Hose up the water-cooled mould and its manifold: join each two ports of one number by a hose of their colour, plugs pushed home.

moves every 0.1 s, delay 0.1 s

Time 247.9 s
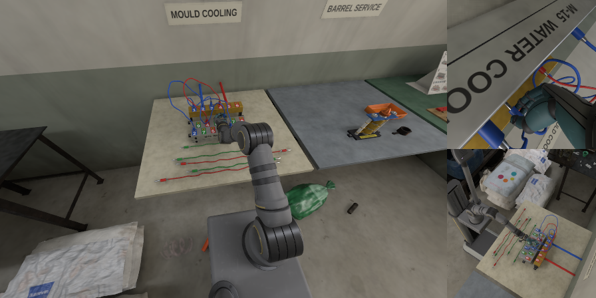C552 R504647425546509588411505546008t514529604i519550605m505549604e526584320 E491552

R499509501t504534481i498481491m499485491
R499513501t504535479i497479490m499483490
R500513500
R500512500499499500500t505536479
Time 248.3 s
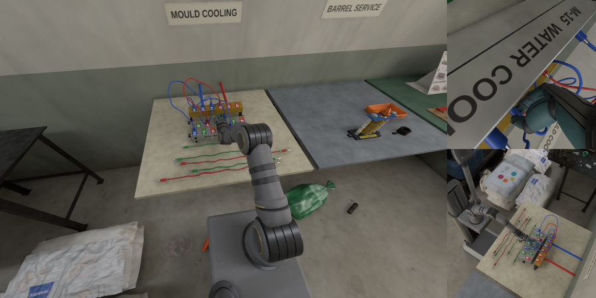C552 R504649425546509588411505546007t513529604i517549604m507549604e525585321 E491552

hold
hold
R501505500
hold
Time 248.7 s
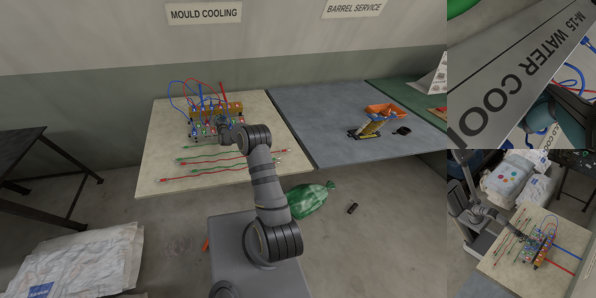C552 R504651425546509589411505545007t512529604i520549605m504549604e525586322 E491552

Rt504529486i497485494m501487494
R501502500t501510496i499495498m500495498
R501499500t500499500i500501500m499500500
R501496500499501501500t500499500m498501500
R501491501500501502500t500498500i500501500m499502500
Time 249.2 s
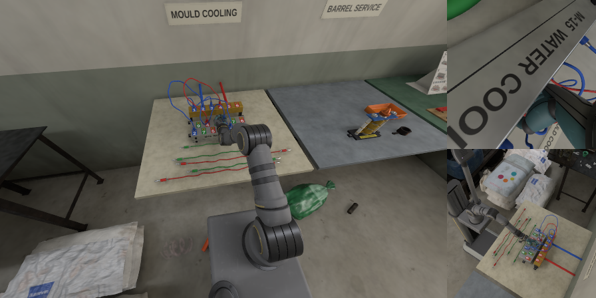C552 R504651425545509589411505545010t512528604i521550605m504550604e526586321 E491552

R500488501501501502500i500501500
R500487501502500502500m500501499
R500488501502500502500t500499500m500500499
R500490501501500503500
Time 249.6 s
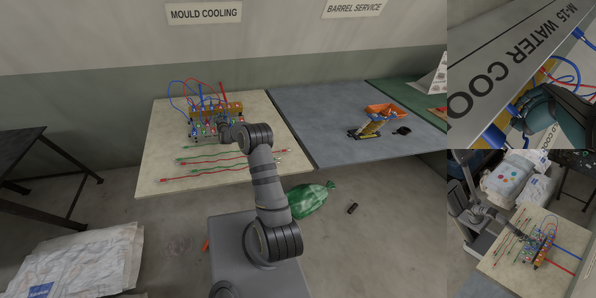C552 R504647425546510588411503546013t512526604i521553605m503552604e526584320 E491552

R500493502m500499500
hold
Rt500499500m501501501
Ri499501500m501502501
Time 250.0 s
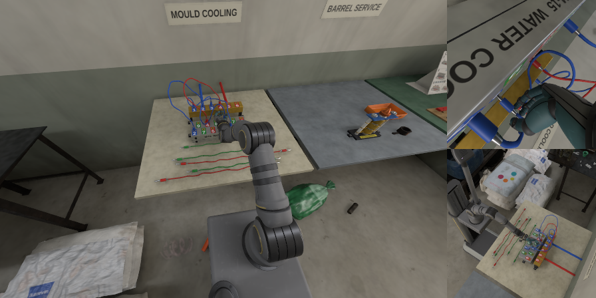C552 R504644425546510588411500546014t512526604i521553605m503551604e526582320 E491552

Rt500499501m502502501
Rt501501501i499498500m501499501
Rt501503500i500496500m501497500
Rt501505500m500496500
Rt500505500i500495500m500495500
Rt500504500i500495500m500496500
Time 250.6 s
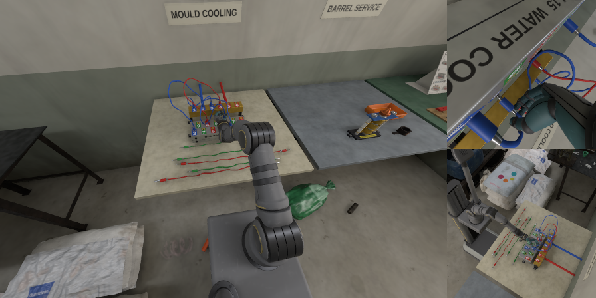C552 R504644425546510588411500546011t513527604i520550605m505550605e526582320 E491552

Rt500504500i500495500m500496500
Rt500504500i500501500m500495500
Rt500505500m500495500
Rt500501500m500494500
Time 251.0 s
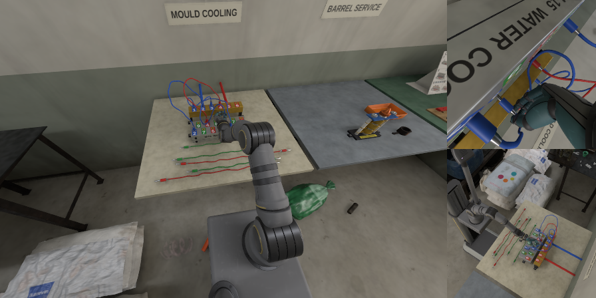C552 R504644425546510588411500546004t513530605i521548606m505546606e526582320 E491552

Rt500503499i499498500m500498499
R500501501t501515495i498492498m499492496
Rt502524490i498488496m499489493
Rt502522491m499489494
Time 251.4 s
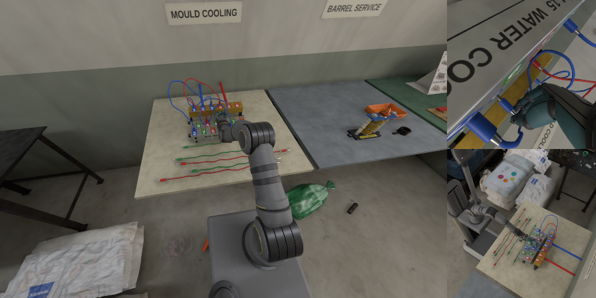C552 R504644425546510588411500546003t513531605i520547606m505546606e526582320 E491552

hold
Rt502523490i497489496m498488494
R500503501t503527487i497487494m498486492
R500505501t504529486i497486494m499485492
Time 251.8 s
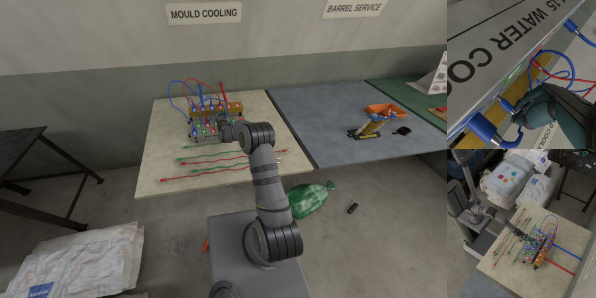C552 R504644425546510588411500546002t512531605i520546606m504545606e526582320 E491552

R500511501t504531484i497485493m500484491
R500518501t504534481i495484492m497483489
R500524500t505538478i493483492m497481488
R501529500t506539476i493483491m498480487e502516508
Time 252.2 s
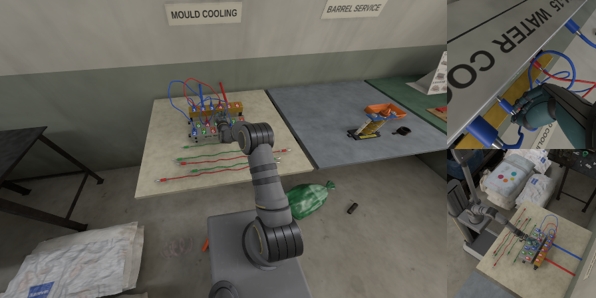C552 R504645426546508588411499546001t512532605i522545605m505545606e526584321 E491552

R501527500i494482491
hold
R502517501i495481490
hold
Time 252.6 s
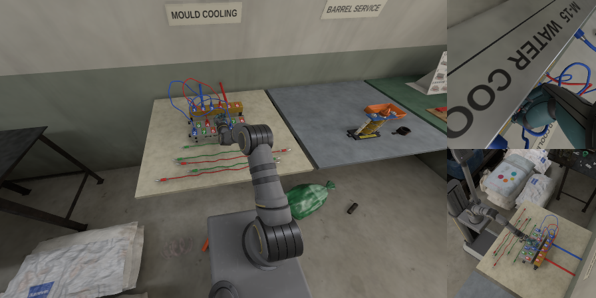C552 R504648426546508589411498546000t512532605i521546605m505544606e527587323 E491552

Ri495481490
hold
hold
R502511501
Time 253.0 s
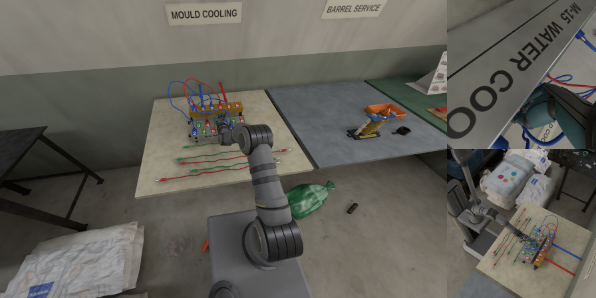C552 R504648426546508589411498546000t512532605i519546605m505544606e527587323 E491552

R502506501
R502501501
R502498501
R502497501
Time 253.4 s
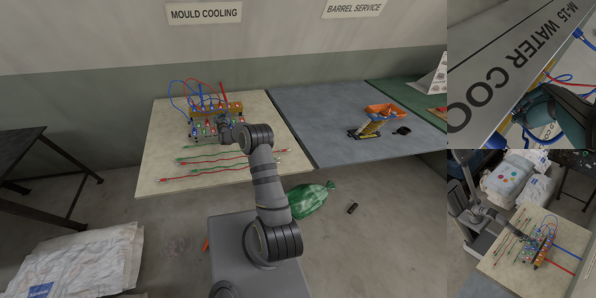C552 R504647426546509588411499546000t512532605i520546605m505544606e527585322 E491552

R502497501
hold
hold
R501498501
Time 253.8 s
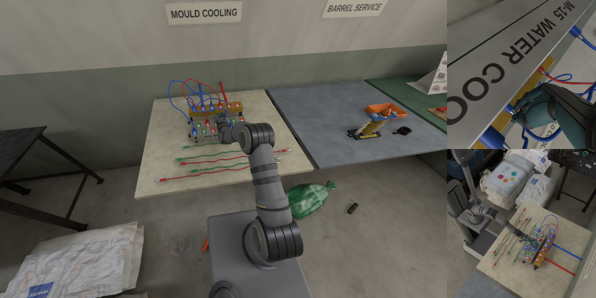C552 R504647425546510588411500546000t512532605i521546605m505545606e527584321 E491552

Rt506538477
R501499501t504527486i497489494m499488492
R500500501t501506497i499501499m500502498
Rt501491500i500509500m501510499
R498500498t501489500i500510500m502511500
R496498485t500488500i500509500m502510500
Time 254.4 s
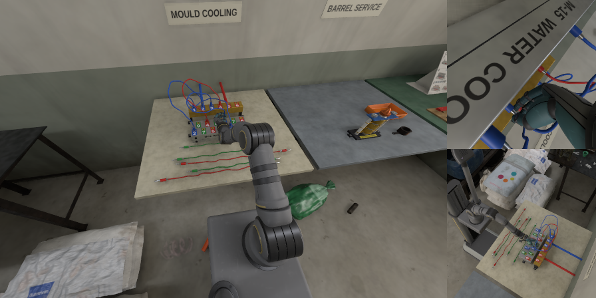C552 R504647425546510588411500546004t513532604i520549605m504548605e527584321 E491552

R495496469t500494500i499504500m500504500
R498492453t500498500m500501500
R501491443t500501500i500499500
R506491438
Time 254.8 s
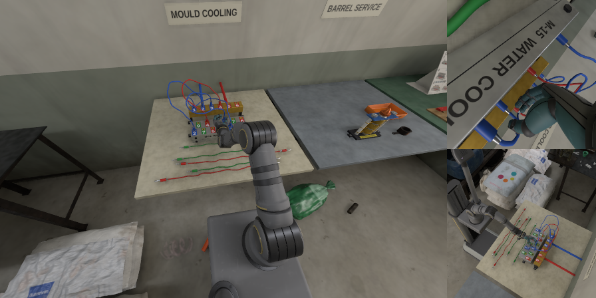C552 R503646416546510588411500546023t513521604i520557605m505557605e526579317 E491552

R511491439498502501500
R524492448493505503500
R538493461488508505500
R549495476483510506500
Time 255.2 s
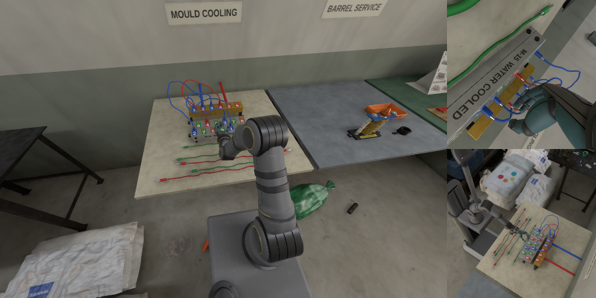C552 R507642396547513587412500547021t513522604i520556605m505557605e528567307 E491552

R553497486482511507500
R554498491481511508500
R553499492482512509500
R553499493483512510500
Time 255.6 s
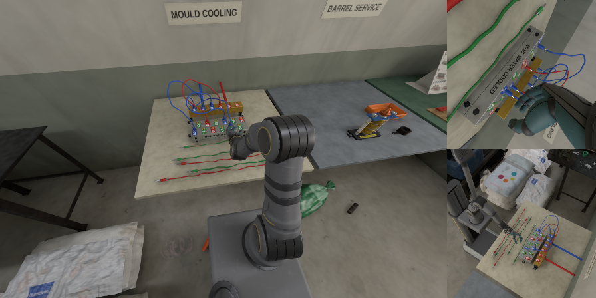C552 R524642388555533577418503557021t513522604i520556605m505557605e534558296 E491552

R552500493484513511500
R551502493484513511500
R550504494485513512500
R547505494486512513500
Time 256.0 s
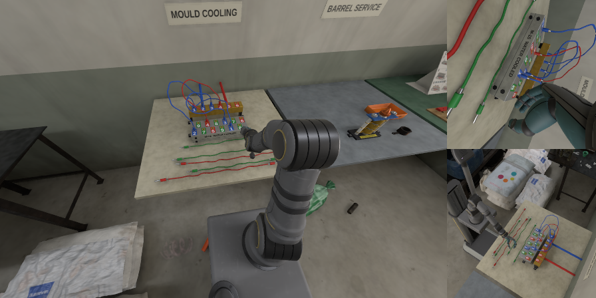C552 R542642385559554560426506567021t513523604i520556605m505557605e538554289 E491552

R544507494486512514500
R542509494487512515500
R541511495487512516500
R539513495489512517500
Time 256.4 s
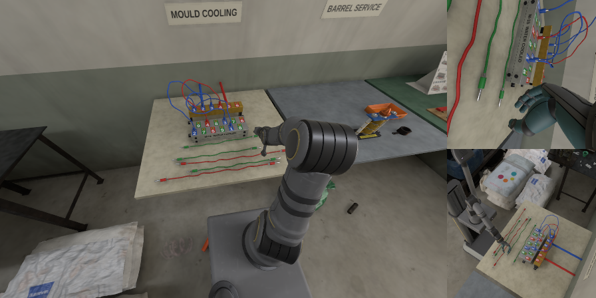C552 R558645382556572541436507576021t513523604i520556605m505557605e545554288 E491552

R538513495490511518500
R536513495492511518500
R534512496493510519500
R531513496494510520500e550524491
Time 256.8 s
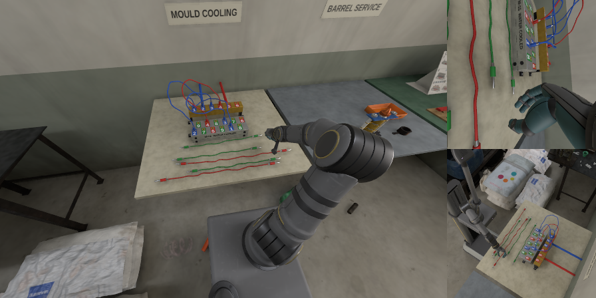C552 R570650379544587524445505584021t513523604i520556605m505557605e561558287 E491552

R530514496494509520500
R529516495494509520500
R528516495495509520500
R524514495495508518500
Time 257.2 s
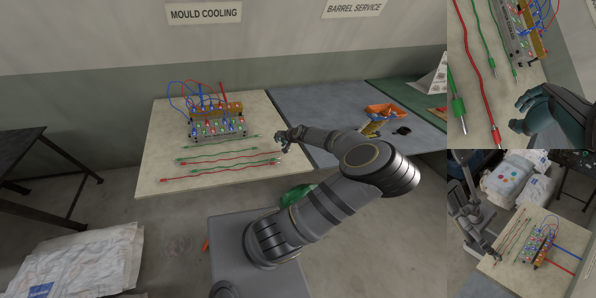C552 R580655377524596513455499589021t513523604i520556605m505557605e578567284 E491552

R519511497496506514500
R512507498497504509500
R505504500499502504500
hold
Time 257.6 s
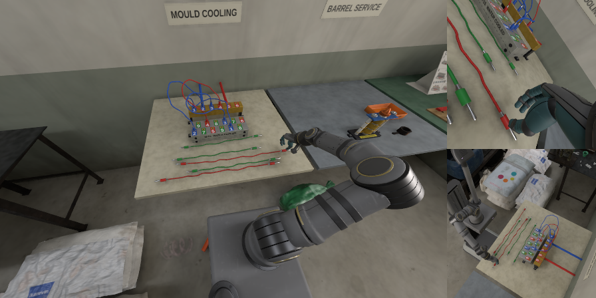C552 R587659375507600507462496593021t513523604i520556605m505557605e586575282 E491552

hold
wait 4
R499499500
hold
hold
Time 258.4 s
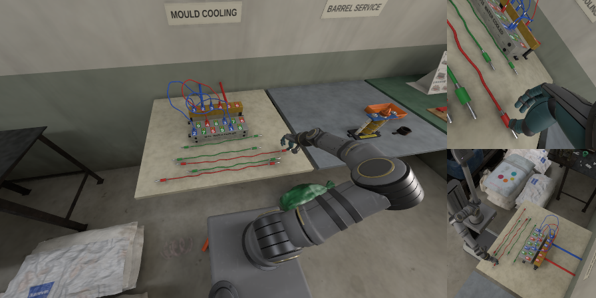C552 R587660375506600507463496593021t513523604i520556605m505557605e587575282 E491552

hold
R500513503500498500500
R501526504500497500500
R501532504500497500500
R500528503500498499500
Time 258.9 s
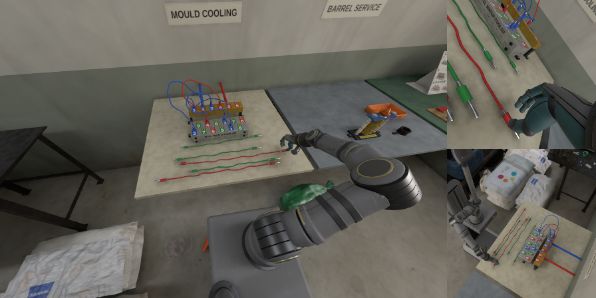C552 R588663376506600507462496592021t513523604i520556605m505557605e588578283 E491552

R499518502
R499510501
hold
hold
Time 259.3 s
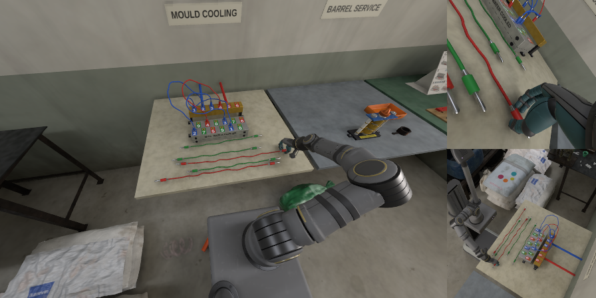C552 R588669377507599508460496592021t512523604i520556605m505557605e590581285 E491552

R500504501t501501501i500498500m500498500
R500501501t501503500i500496500m500495500
R500500501i500496500
Rt500504500i500496500m500495500
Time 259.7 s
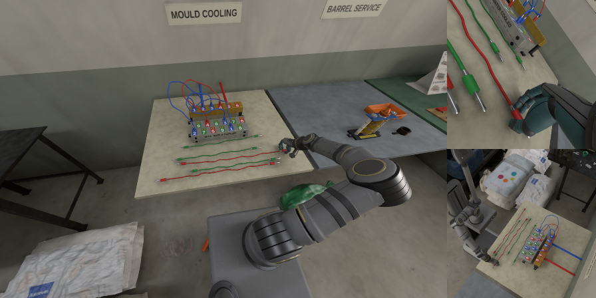C552 R588669376507600507460497592019t513523604i520555605m505555605e590581285 E491552

R499502501i500495500m500495500
Rt500504500m500495500
R499505501t500499500i499500500m500495500
R499507501m500495500
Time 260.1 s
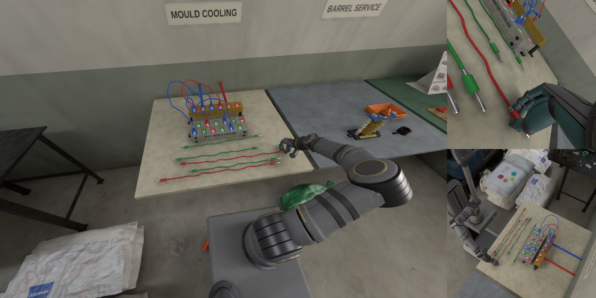C552 R588669376507600507460496592012t512525605i521551606m505549605e590581285 E491552

R499509501t500504499i499497499m500499499
R500510500t501508498i500495499m500498498
Rt501512497i499493498m500496497
Rt502512497
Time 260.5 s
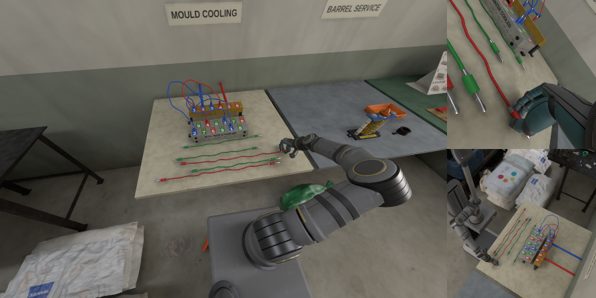C552 R588669377507599507460496592011t512525604i520550605m505547605e590581286 E491552

hold
hold
R500511502t502510498m499497499
R500512502t501509499i500496499
Rt501508499i500497499m499498499
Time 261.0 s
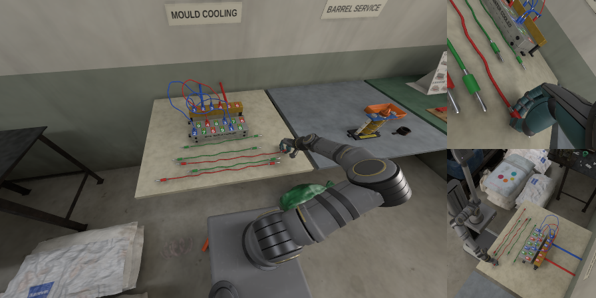C552 R588669377507599507460496592010t512525604i519549605m506547605e590581286 E491552

R500513501t501507499
R500513501i500498499m500499499
Rt501506499
hold
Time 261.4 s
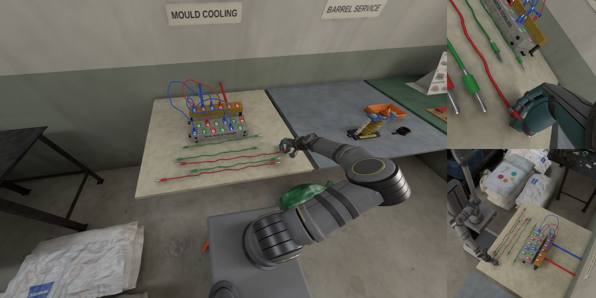C552 R588669377507599507460497592010t512525604i520549605m505547605e590581286 E491552

Ri499498500
hold
R500512501t501507499i499497499m500498499
R500510501t502515496i499494498m500494498
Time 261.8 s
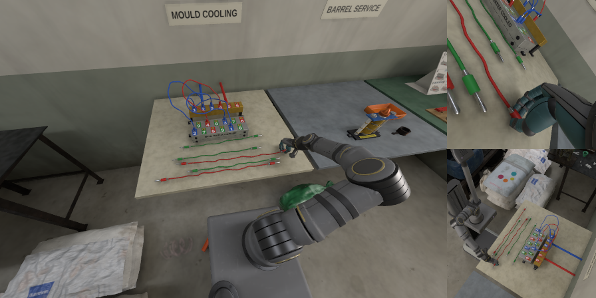C552 R588669377507599507460497592011t511525604i520548605m505548605e590581286 E491552

R500508501t504523492i498490496m499491495
R500507501t504525491i498489496m499490495
R500506501
R498499501
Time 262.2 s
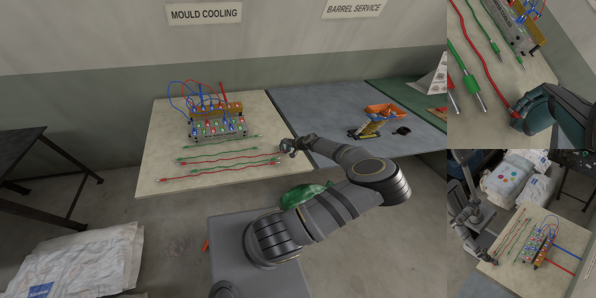C552 R588669377507600507460497592009t511525604i519547605m505546604e590581286 E491552

R495491501
R492476501
R490463499
R492469499
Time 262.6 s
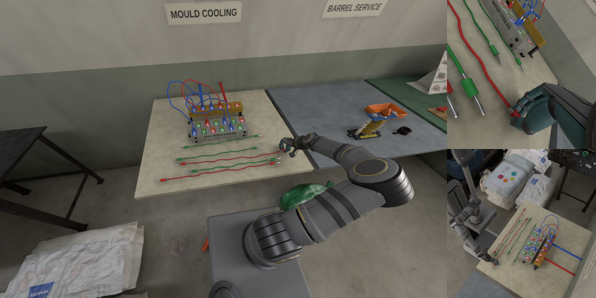C552 R586666376507600507460496592008t512527604i520548605m505547604e588579284 E491552

hold
hold
R500499501
hold
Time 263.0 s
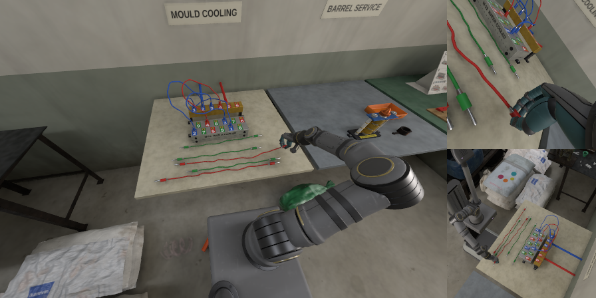C552 R585658376507600507460496592008t512527604i520548605m505547604e586575282 E491552

R498499501500501500500
R493494503502506500500
R487487505504513499500
R481482507505518498500
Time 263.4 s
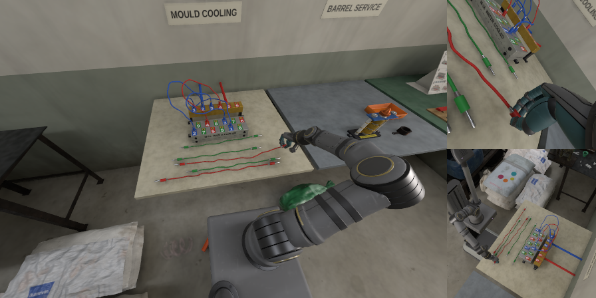C552 R584657376507599508463495593008t512527604i520548605m505547604e585574282 E491552

R478479507506521498500
R478478508507522499500
R478477508509522501500
R477477508510521504500
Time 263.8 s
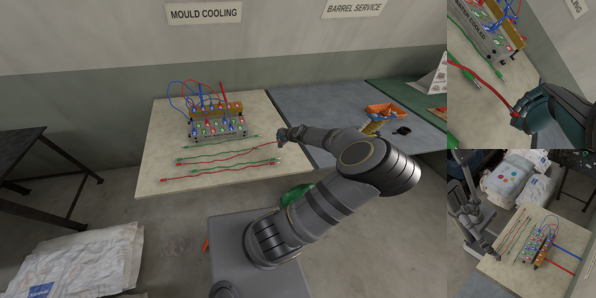C552 R577650378511598513487488598008t512527604i520548605m505547604e572563283 E491552

R477478507512520506500
R478479507513518508500
R479481507514516510500
R480483507514514512500
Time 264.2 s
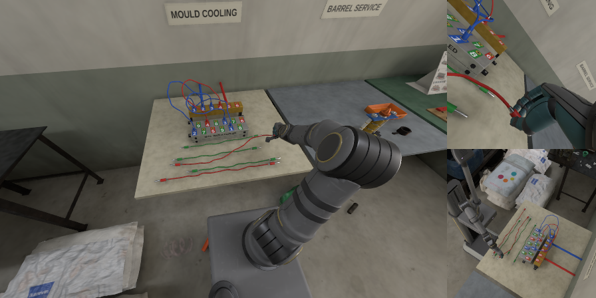C552 R570642381508596525511474596008t512527604i520548605m505547604e558555284 E491552

R479485506514512513500
R479486506514511515500
R479487506514509516500
R479488506513508518500
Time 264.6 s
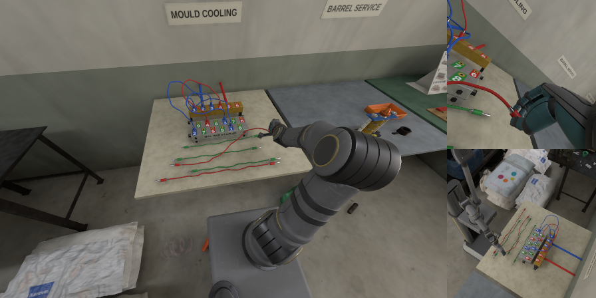C552 R562637383498591541530462587008t512527604i520548605m505547604e554554282 E491552

R479490506513506519500
R480491506512505520500
R480493506512503520500
R481493506512502520500
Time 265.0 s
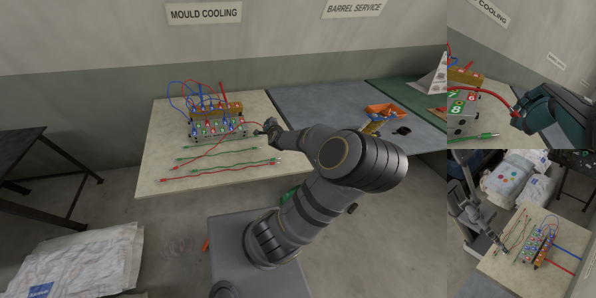C552 R555633386482582555546458578008t512527604i520548605m505547604e557554281 E491552

R481495506511501521500
R481496506510500521500
R481496507509499522500e532518506
R481497508509498522500e534522507
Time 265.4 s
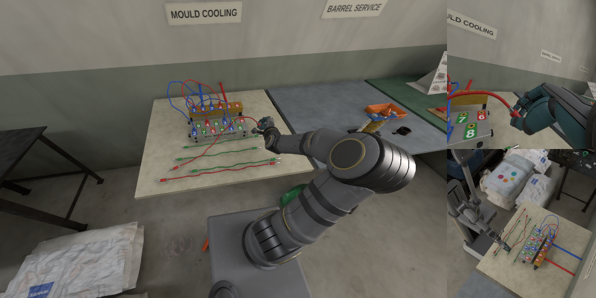C552 R548630388464567565557461572008t512527604i520548605m505547604e563557282 E491552

R483497508509498522500e535526508
R483498509508497522500
R484499509507496522500
R483500510506495523500
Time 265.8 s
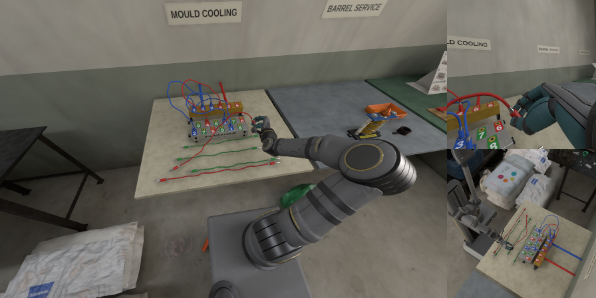C552 R541628390447549570564470570008t512527604i520548605m505547604e575565284 E491552

R484500510506494523500
R483501512506494522500
R482501515506494522500
R479501525506495521500
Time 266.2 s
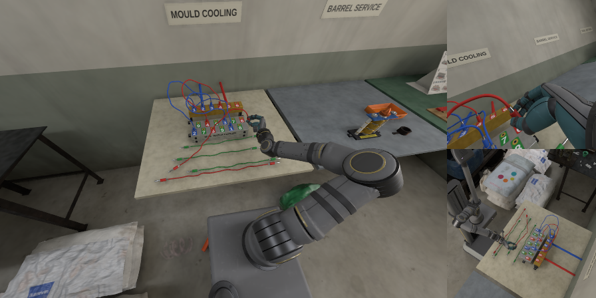C552 R535628394432527568566482573008t512527604i520548605m505547604e585577288 E491552

R476502535505495519500
R474503548503497513500
R475504557
R475504563
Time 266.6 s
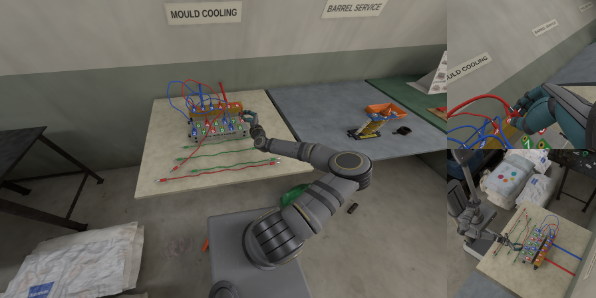C552 R527628406425509565565492576008t512527604i520548605m505547604e588592298 E491552

R475504565
R475504565t504522491i498489495m500489494
R476504563
R480505554
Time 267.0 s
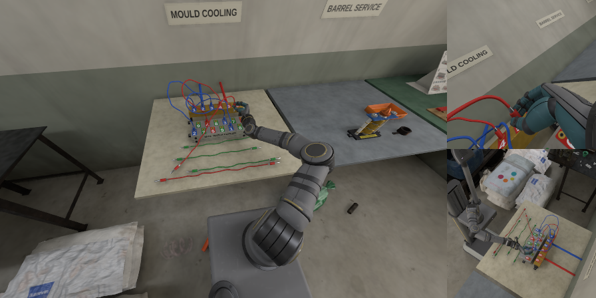C552 R519629428425508565565492576008t511527604i520547605m506547605e577600314 E491552

R484505543
R490503527
R495501514
R498499506
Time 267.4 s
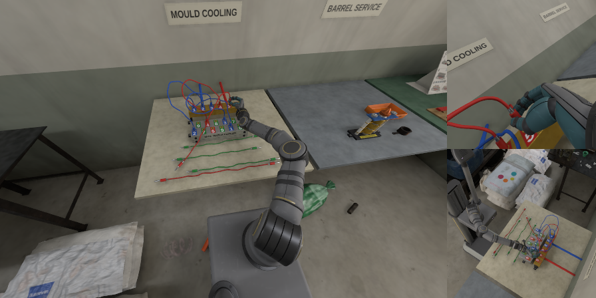C552 R514631441425508565565492576008t511526604i520547605m508547604e564608323 E491552

hold
hold
hold
hold
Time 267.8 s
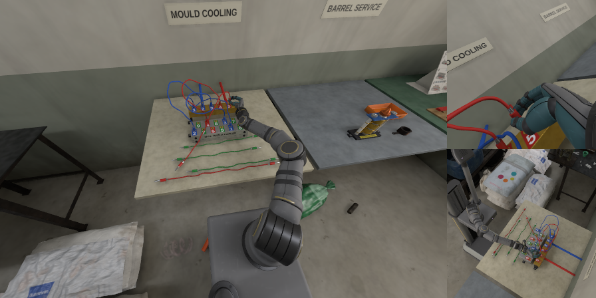C552 R514631442425508566565492576008t511526604i520547605m508547604e562609324 E491552

Rt506523491i498491496m497488493
R499501502
R498501507497500501500
R497501512495500501500
